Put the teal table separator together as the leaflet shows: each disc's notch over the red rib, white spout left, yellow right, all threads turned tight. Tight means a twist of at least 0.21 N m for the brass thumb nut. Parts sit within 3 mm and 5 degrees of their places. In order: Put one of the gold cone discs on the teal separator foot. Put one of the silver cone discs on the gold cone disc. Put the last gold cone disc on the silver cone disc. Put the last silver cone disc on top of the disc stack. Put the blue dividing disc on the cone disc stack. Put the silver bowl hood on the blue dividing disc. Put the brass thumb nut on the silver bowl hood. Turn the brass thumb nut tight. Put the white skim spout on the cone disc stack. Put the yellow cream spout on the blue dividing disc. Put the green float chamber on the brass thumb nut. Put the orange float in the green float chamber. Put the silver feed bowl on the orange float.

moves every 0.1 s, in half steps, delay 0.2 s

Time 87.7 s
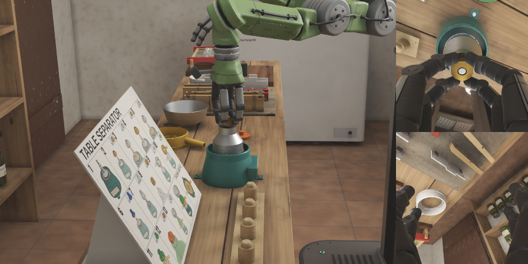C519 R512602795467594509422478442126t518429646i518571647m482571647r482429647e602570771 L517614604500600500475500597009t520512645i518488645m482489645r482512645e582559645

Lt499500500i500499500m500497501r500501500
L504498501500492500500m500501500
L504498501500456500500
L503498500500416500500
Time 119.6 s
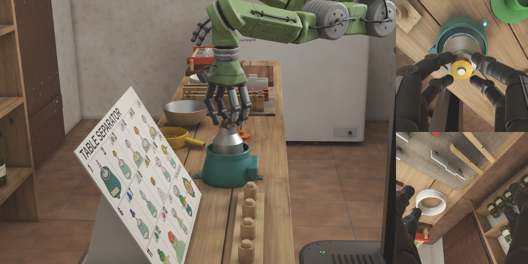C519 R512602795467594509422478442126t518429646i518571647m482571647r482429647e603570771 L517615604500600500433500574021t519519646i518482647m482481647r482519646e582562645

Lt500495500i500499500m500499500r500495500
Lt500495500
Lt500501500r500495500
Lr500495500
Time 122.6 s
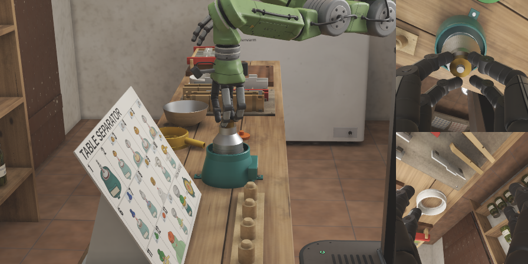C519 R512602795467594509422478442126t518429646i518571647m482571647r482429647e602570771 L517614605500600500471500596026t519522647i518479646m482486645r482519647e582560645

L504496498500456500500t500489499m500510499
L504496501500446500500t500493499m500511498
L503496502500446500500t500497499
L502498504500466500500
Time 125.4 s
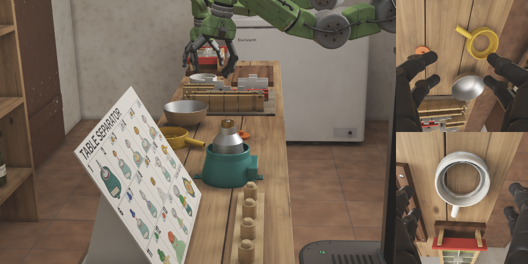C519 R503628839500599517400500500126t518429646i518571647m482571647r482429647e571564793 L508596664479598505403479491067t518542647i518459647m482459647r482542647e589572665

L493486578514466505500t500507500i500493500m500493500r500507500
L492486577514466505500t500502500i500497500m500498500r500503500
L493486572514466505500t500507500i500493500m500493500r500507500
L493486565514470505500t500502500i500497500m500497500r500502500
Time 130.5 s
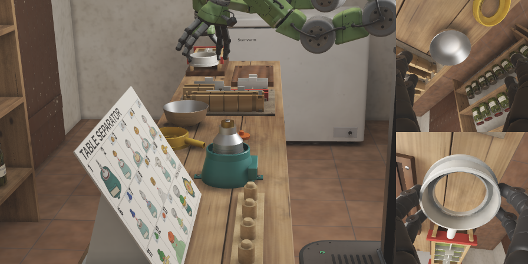C519 R503620837499599516401502484095t519442648i518553647m482554647r482442646e573563792 L503590697467594509422478442126t518574647i518426646m482426646r482574646e584576675

R507464455495462494500
R505470454495462494500 L502498497
R507478455495462494500
R506478456496462495500
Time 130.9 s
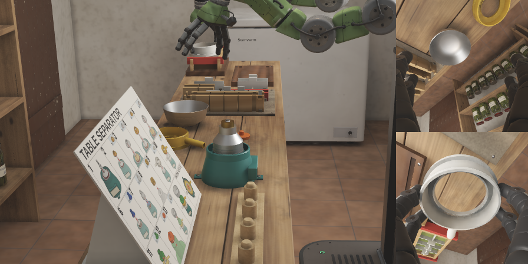C519 R504610828500599513409505458095t519442648i518553647m482554647r482442646e574557788 L503590697467594509422478442126t518574647i518426646m482426646r482574646e585576675

R506484456495462494500
R506486456495462496500
R504488455495462496500e504502485
R506490456495462496500e504502485
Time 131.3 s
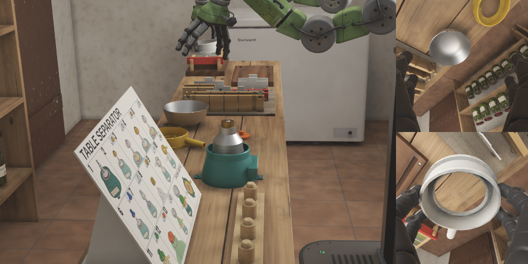C519 R505606819501599510425507434095t519442648i518553647m482554647r482442646e576555784 L503590697467594509422478442126t518574647i518426646m482426646r482574646e585576675

R506490456495462496500
R507492455495462496500
R507496455495462496500
R506494456495462496500e504504485
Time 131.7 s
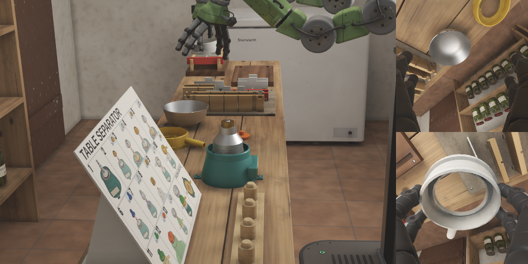C519 R506604809500600507446506416095t519442648i518553647m482554647r482442646e578554781 L503590697467594509422478442126t518574647i518426646m482426646r482574646e585576675

R506494456496462499500e504506485
R506494456496462499500e505504486
R506494456494462498500e502502487
R506494456494462498500
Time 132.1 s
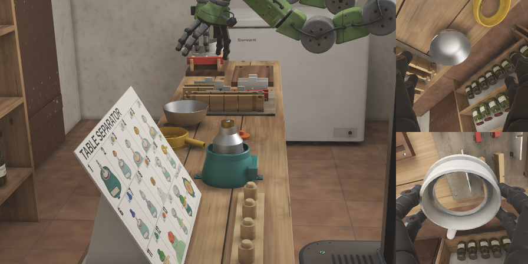C519 R507604800501600504472504404095t519442648i518553647m482554647r482442646e580555777 L503591697467594509422478442126t518574647i518426646m482426646r482574646e584576675

R507494455496462499500
R506494456496462499500e504502485
R506494456496462499500e500504487
R506494456496462499500e502502487
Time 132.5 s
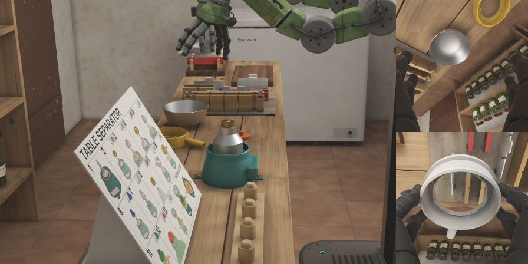C519 R508603791501600501500501400095t519442648i518553647m482554647r482442646e581555774 L503590697467594509422478442126t518574647i518426646m482426646r482574646e584576675

R506492456494462501500e502500487
R506494456494462501500e501504488
R506494456494462501500e502502487
R506494456496462502500e501500488
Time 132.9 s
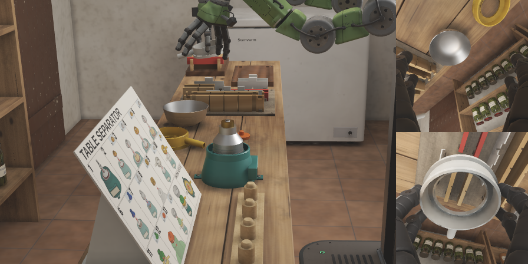C519 R508602782501600498528498404095t519442648i518553647m482554647r482442646e582555771 L503590697467594509422478442126t518574647i518426646m482426646r482574646e584576675

R506494456496462502500e502504487
R507496458494462501500e500504487
R507494458494462501500e498506489 Le497498500
R506494456494462501500e498508489 Le497496500
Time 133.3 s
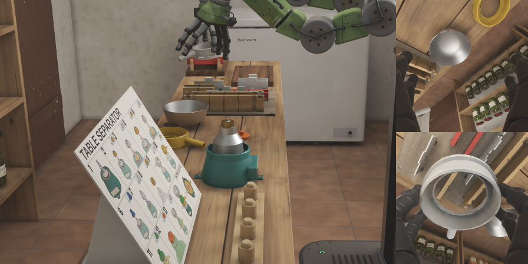C519 R509601773501600495553495416095t519442648i518553647m482554647r482442646e583556769 L503590697467594509422478442126t518574647i518426646m482426646r482574646e584576675

R506494456495462504500
R506494456495462504500
R506494456495462504500
R507494458495462504500
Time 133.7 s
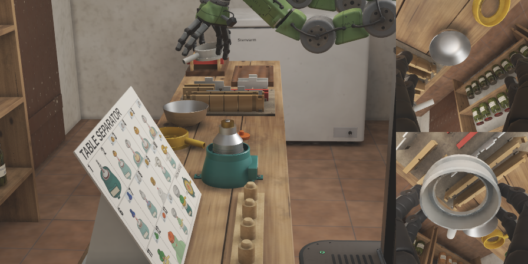C519 R510600764502600492575493434095t519442648i518553647m482554647r482442646e584557766 L503590697467594509422478442126t518574647i518426646m482426646r482574646e584576675

R507494458495464504500
R506494456495464504500
R506494456495462504500
R506494456494462505500
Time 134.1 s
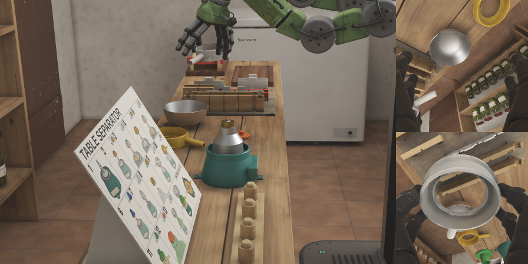C519 R511599755502599489590493457095t519442648i518553647m482554647r482442646e585556764 L503590697467594509422478442126t518574647i518426646m482426646r482574646e584576675

R507494458494462505500
R506494459495462506500
R506494459495462506500
R505494461495466506500
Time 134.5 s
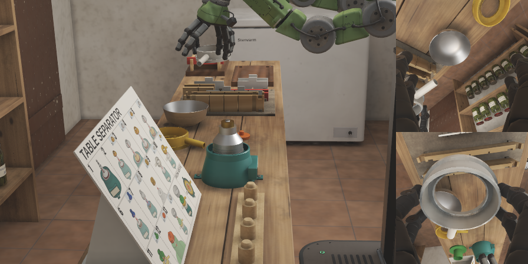C519 R512598745503599486599495484095t519442648i518553647m482554647r482442646e585555761 L503590697467594509422478442126t518574647i518426646m482426646r482574646e584576675

R505494464496470505500
R504496475498478503500
R504498485496486502500
R503498492
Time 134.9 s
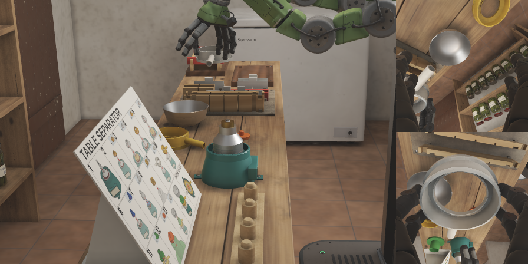C519 R513598737503599484600499509095t519442648i518553647m482554647r482442646e585555759 L503590696467594509422478442126t518574647i518426646m482426646r482574646e584576675

hold
hold
hold
hold
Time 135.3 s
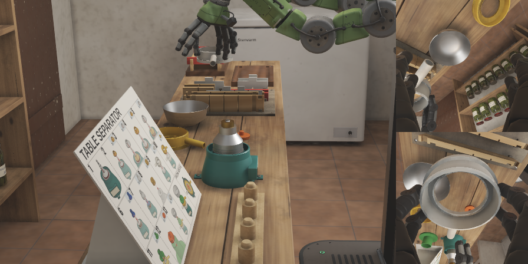C519 R513597735503598483599500516095t519442648i518553647m482554647r482442646e585554758 L503590697467594509422478442126t518574647i518426646m482426646r482574646e584576675

hold
R503500502
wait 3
R502498501 B500502500
B499506500
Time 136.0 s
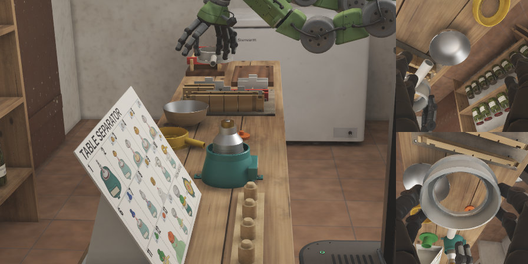C519 R513598735503598483599500516095t519442648i518553647m482554647r482442646e585555758 L503590697467594509422478442126t518574647i518426646m482426646r482574646e584576675

B498513500
B498521500
B497528500
B496535500
